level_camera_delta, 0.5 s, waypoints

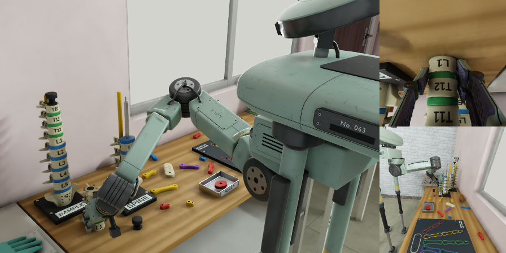R -250 689 891, -36 77 53, -83 0 -56, 45. Base. Camera 720, 1 39 92, 100 -3 0

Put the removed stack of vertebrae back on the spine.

R508298517500488500488
